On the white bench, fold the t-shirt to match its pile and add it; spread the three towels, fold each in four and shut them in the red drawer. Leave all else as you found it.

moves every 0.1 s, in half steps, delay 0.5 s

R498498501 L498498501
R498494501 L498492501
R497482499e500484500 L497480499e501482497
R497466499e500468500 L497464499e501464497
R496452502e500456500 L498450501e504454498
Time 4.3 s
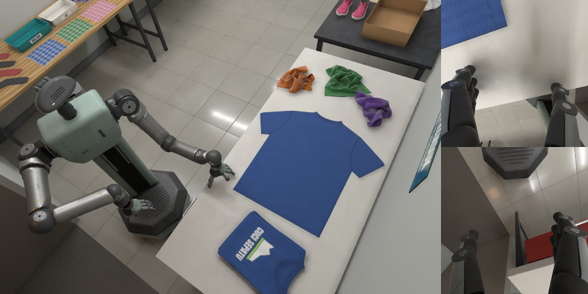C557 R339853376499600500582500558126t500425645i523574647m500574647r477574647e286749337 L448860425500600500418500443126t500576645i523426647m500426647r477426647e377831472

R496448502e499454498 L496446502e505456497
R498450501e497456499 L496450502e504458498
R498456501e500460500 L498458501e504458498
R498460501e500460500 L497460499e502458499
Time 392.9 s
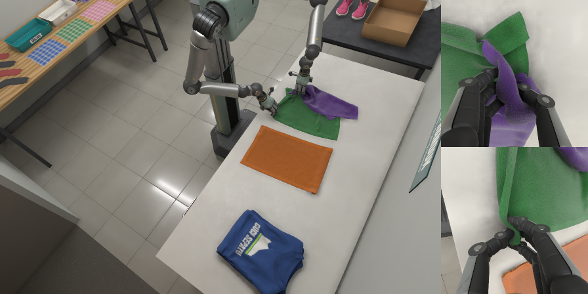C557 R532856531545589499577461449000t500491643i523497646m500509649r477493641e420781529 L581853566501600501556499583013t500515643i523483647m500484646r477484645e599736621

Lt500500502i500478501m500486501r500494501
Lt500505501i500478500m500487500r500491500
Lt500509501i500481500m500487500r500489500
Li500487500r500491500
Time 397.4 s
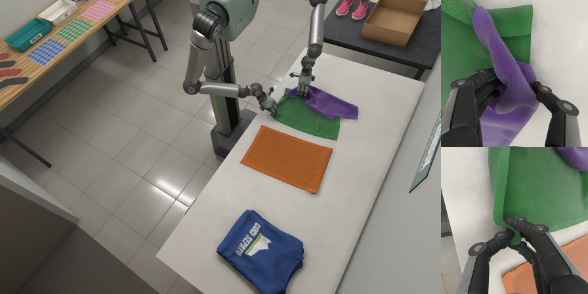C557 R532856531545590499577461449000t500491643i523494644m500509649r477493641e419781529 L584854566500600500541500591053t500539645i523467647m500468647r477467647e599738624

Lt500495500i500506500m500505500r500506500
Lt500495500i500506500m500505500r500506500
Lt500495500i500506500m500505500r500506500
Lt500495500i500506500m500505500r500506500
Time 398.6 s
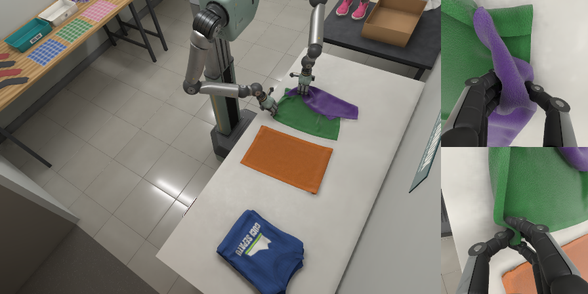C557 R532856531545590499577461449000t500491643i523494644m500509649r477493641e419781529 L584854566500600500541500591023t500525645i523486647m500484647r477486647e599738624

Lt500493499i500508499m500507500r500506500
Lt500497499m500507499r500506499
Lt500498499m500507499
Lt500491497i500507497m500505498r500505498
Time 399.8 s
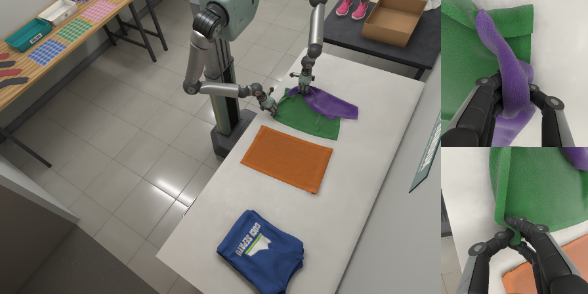C557 R532856531545590499577461449000t500491643i523494644m500509649r477493641e419781529 L584854566500600500541500591005t500517646i523497647m500495647r477502645e599738624

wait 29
L498486504500492500500
L499474506500486500500
L500464507500482500500
L498462511502478499500m500515493
L497460514502474499500
L496462515501472502500
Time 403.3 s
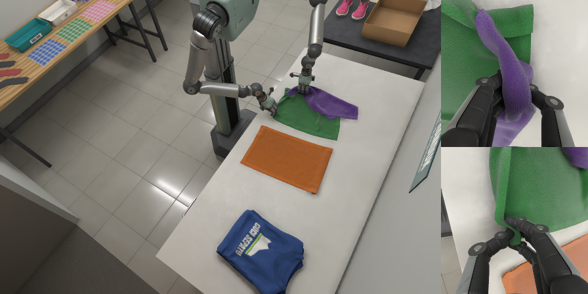C557 R532856531545590499577461449000t500491643i523494644m500509649r477493641e419781529 L584853566500600500540500592004t500517645i523497647m500494647r477505644e599737625

L496464515500470500500
L495468518502472499500e509484516
L495472521502474499500
L492476520500476500500
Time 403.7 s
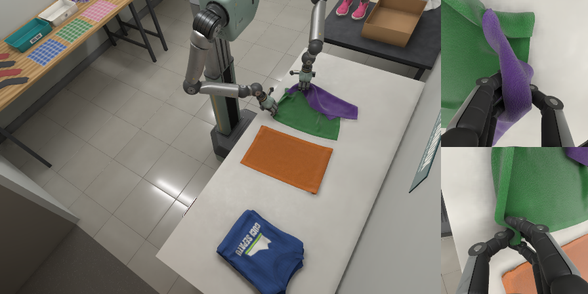C557 R532856531545590499577461449000t500491643i523494644m500509649r477493641e419781529 L584845568500600500523500597004t500516645i523498647m500494647r477506644e601735629

L493482517500480500500
L493486515500484500500
L496492508500490500500
hold
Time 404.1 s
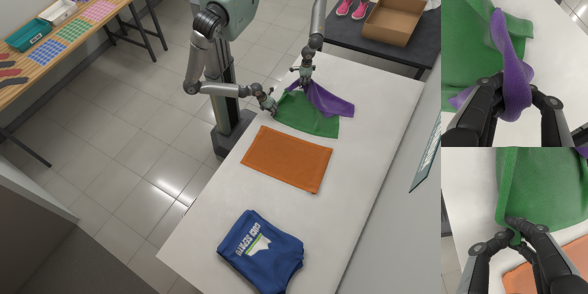C557 R532856531545590499577461449000t500491643i523494644m500509649r477493641e419781529 L583839571500600500504500600004t500515645i523498647m500494648r477506643e603732633

hold
hold
L499498503
L501496504
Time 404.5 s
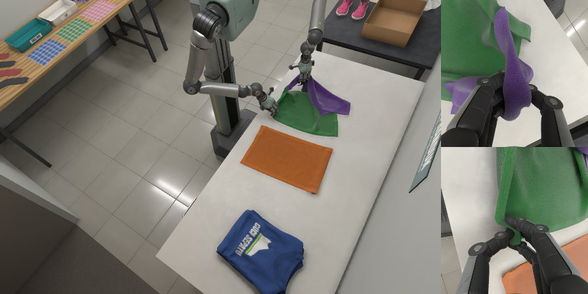C557 R532856531545590499577461449000t500491643i523494644m500509649r477493641e419781529 L582835574500600499490501599004t500515645i523498647m500494648r477506643e603731637

L503496508
L506496508
L507494507
L507494507
L507494510
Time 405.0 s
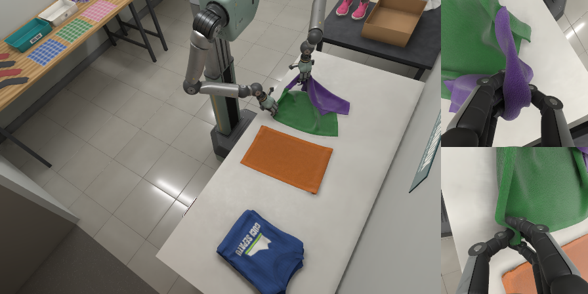C557 R532856531545590499577461449000t500491643i523494644m500509649r477493641e420781529 L582835575500600500490500599004t500515645i523498647m500494648r477506643e603731637

L507494510
L507494510
L507494510
L508494509
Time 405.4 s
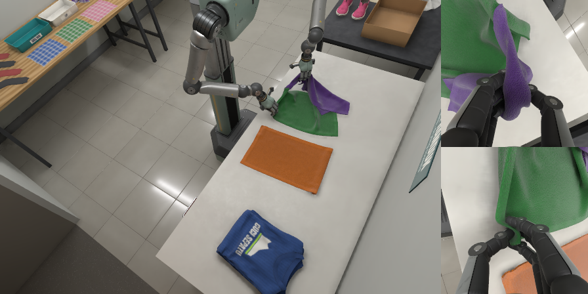C557 R532856531545590499577461449000t500491643i523494644m500509649r477493641e419781529 L584834576500600499490501599004t500515645i523498647m500494648r477506643e604730639

L508494509
L510494510
L510494510
L510494510
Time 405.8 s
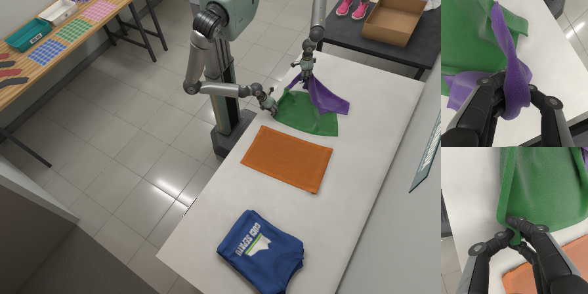C557 R533856531545589499577461449000t500491643i523495644m500509649r477493641e420781529 L585834577500600499490501599003t500515645i523498647m500494648r477506643e604730641

L510494510
L511494512
L511494512
L511494512
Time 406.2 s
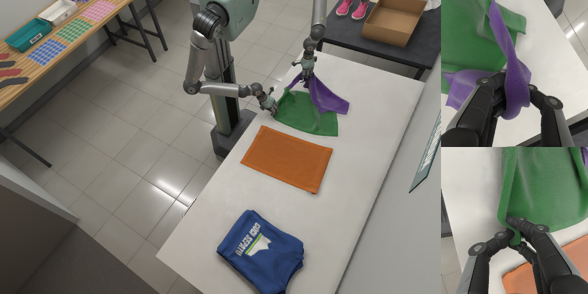C557 R533856531545589499577461449000t500491643i523495644m500509649r477493641e420781530 L587833579500600499489501599003t500515645i523497648m500494648r477506643e604729643

L512494514503500501500
R492502496 L512494514
L512494514
L512492514
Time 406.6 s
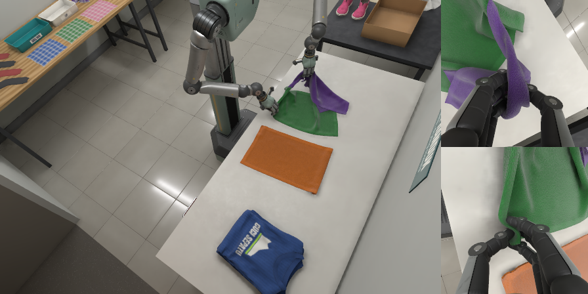C557 R533855532545589499576461448000t500491643i523495645m500509649r477493641e420781530 L589832580500600499489501599003t500514645i523495648m500493648r477507643e605728645

L512492514
L515494514
L515494514
R498498501500500500500 L498498501500500500500i500520490
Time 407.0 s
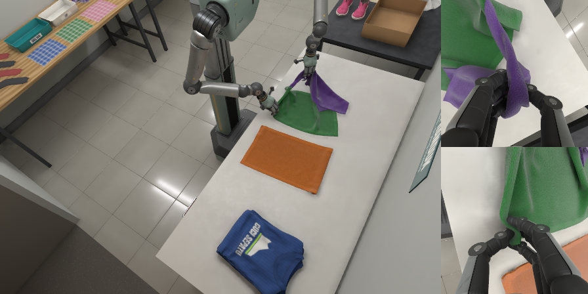C557 R533855532545589500576461448000t500491643i523496645m500509649r477493641e420781530 L590832581499600500489500599003t500514645i523494649m500493648r477507643e605727646

hold
L498498501
hold
hold
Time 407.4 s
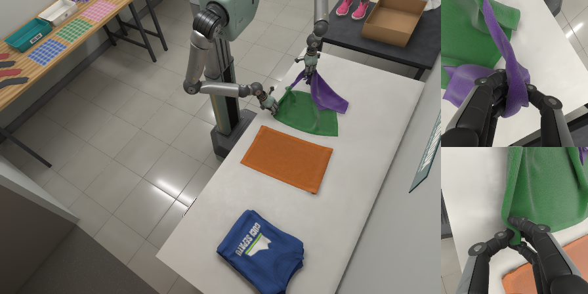C557 R533855532545589500576461448000t500491643i523498646m500509649r477493641e420781530 L592831583499600499489500599003t500513644i523492650m500492648r477507643e605727648

hold
hold
hold
hold
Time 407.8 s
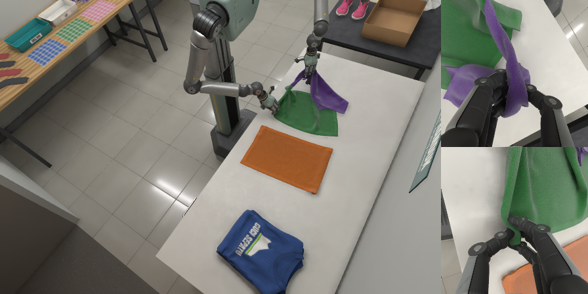C557 R534855533546589500576461448000t500491643i523497645m500509649r477493641e420781530 L591831582499600499489501599003t500513644i523493649m500492648r477507643e605727647

hold
hold
hold
L503498505503500498500
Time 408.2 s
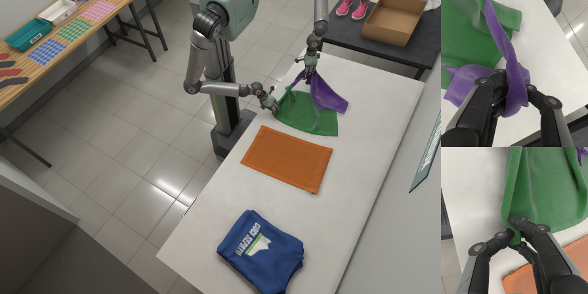C557 R534855533546589500576461448000t500491643i523497645m500509649r477493641e420781530 L591831582499600499489501599003t500513644i523493649m500492648r477507643e605727647

L506496508
L508494509
L511494512
L514494513
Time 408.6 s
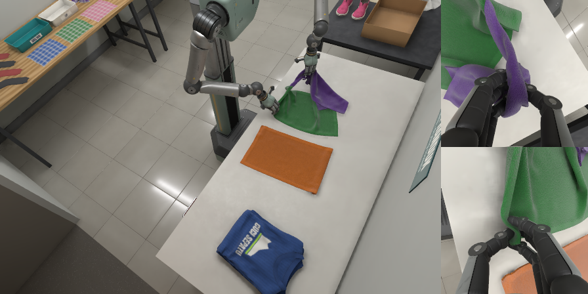C557 R534855533546589500576461448000t500491643i523497645m500509649r477493641e420781530 L591831582499600499489501599003t500513644i523493649m500492648r477507643e605727647

L514492513
L514492513
L514492513
L515492514
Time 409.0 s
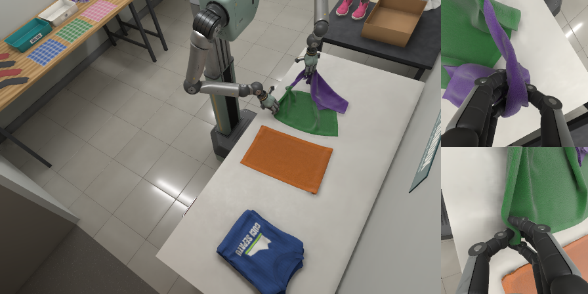C557 R534855533546589500576461448000t500491643i523498645m500509649r477493641e420781530 L592831583499600500489500599003t500513644i523493649m500492648r477507643e605727648

L516492516
L516492516
R489506491 L516492516
L517492517
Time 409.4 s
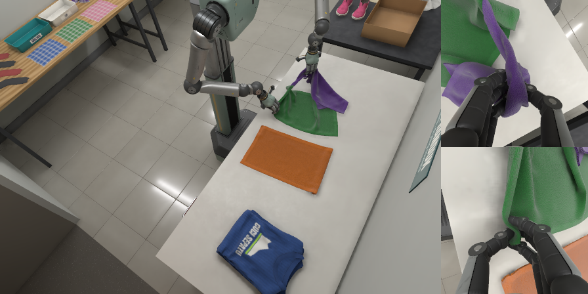C557 R534854533546589500576461448000t500491643i523498646m500509649r477493641e420781530 L593830584499600500489500599003t500513644i523492650m500492648r477507643e605726649

L517492517
L517490517
L517490517
L520490518
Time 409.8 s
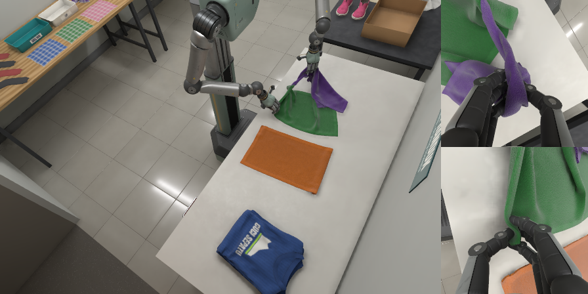C557 R535854533547588501576461448000t500491643i523501647m500509649r477493641e420781530 L595830586499600499489500599003t500512644i523490650m500492648r477507643e605726651

L520492518
L520492518
L519490521
L520490522
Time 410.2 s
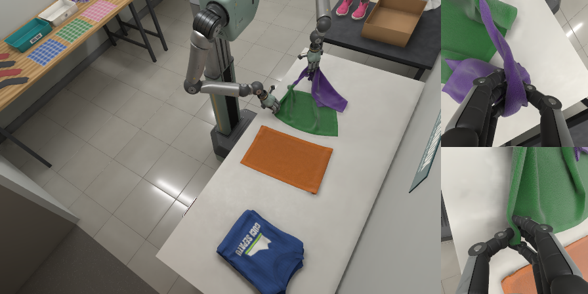C557 R535854534547588501575460448000t500491643i523504648m500509649r477493641e420781531 L596829587499600499489501599003t500512644i523489651m500491648r477507643e605725653

Ri500482491 L522490521i500526488m500519491
L522490521t500480489
R498498501500500500500 L497498499500500500500
R497500499 L494502499502500499500
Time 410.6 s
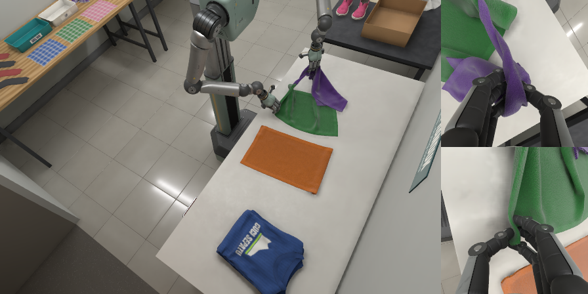C557 R535854534547588501575460448001t500491643i523505648m500509649r477493641e420781531 L598828588499600499489501599003t500511644i523487651m500491649r477507643e605724654

hold
hold
hold
hold
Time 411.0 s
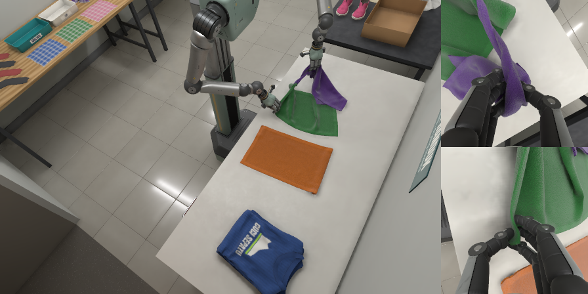C557 R536853535548588502575460447001t500491643i523506648m500509649r477493641e421782531 L598828588498600498488501599003t500510644i523487651m500490649r477507643e605724655

hold
hold
hold
hold
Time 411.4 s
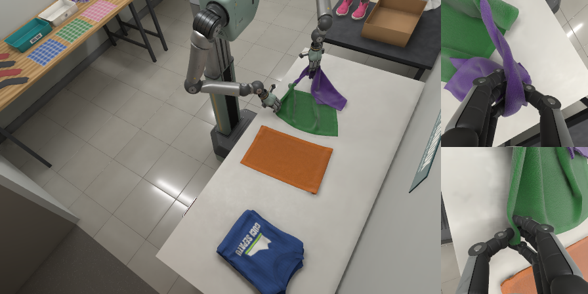C557 R536853535548588502575460447000t500491643i523504648m500509649r477493641e421782531 L597828588498600499488501599002t500510644i523489651m500490649r477507643e605725654

hold
hold
hold
hold
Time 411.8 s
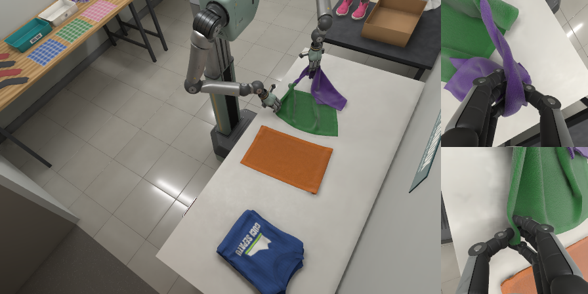C557 R536853535548588502575460447000t500491643i523504648m500509649r477493641e421782531 L597828588498600499488501599002t500510644i523489651m500490649r477507643e605725654

hold
hold
hold
hold
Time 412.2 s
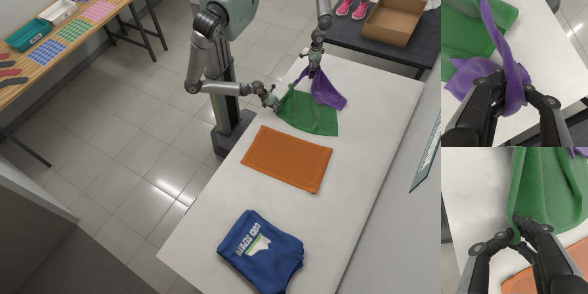C557 R536853535548588502575460447000t500491643i523504648m500509649r477493641e421782531 L597828588498600499488501599002t500510644i523489651m500490649r477507643e605725654

hold
L506496508502502496500
L510494510
L514494513
L515492514
L514492517
L516492516
L517492517
